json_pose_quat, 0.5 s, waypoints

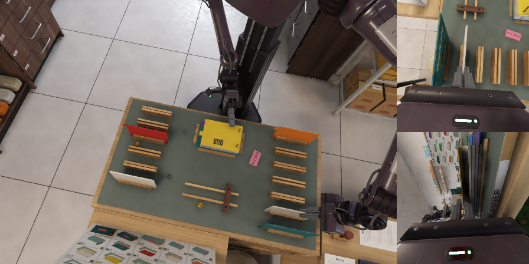R 309 169 50, 74 66 -8, -7 -4 -100, 7. L 429 550 105, 25 -44 -86, -87 -49 0, 3. Base. Camera 770 323 988, -34 -22 -91, -65 76 6
{"right": {"position": [0.309, 0.169, 0.050], "rotation": [0.622, -0.668, 0.306, -0.271], "gripper": 0.007}, "left": {"position": [0.429, 0.550, 0.105], "rotation": [0.132, 0.834, -0.486, 0.225], "gripper": 0.003}, "base": [0.000, 0.000, 0.000]}

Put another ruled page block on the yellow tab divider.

{"right": {"position": [0.290, 0.125, 0.076], "rotation": [0.622, -0.668, 0.304, -0.273], "gripper": 0.008}, "left": {"position": [0.436, 0.534, 0.199], "gripper": 0.000}}
